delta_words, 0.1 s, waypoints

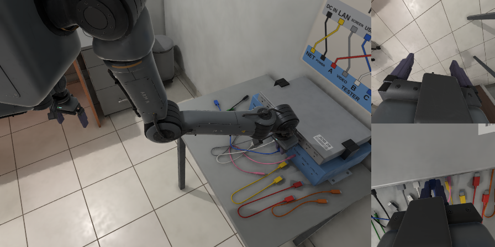R 356 771 527, 29 95 14, 44 0 -90, 15. L -444 784 660, 0 100 0, 98 0 -19, 94. Base. Camera 1604, 1 77 64, 100 -1 0

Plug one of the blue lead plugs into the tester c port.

R right 12 up 4 away 5 close 15 L right 0 B500500500
